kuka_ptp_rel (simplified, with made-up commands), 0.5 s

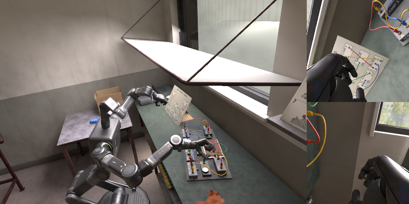R joints 108 45 -84 82 29 -50 4, 756 -327 254, 65 -62 -44, 75 60 27, 13, tips 17 27 106, 17 67 108, 6 43 74, -10 41 67, -22 39 60. L joints 138 58 -93 112 75 -108 43, 469 341 265, -6 42 -90, -99 -13 0, 13, tips 17 -27 107, 17 -67 108, 6 -44 74, -10 -40 66, -22 -39 60. Torso joints 175. Base. Camera 541 -1183 1025, -8 90 -42, 99 3 -13

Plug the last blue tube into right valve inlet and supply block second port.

END
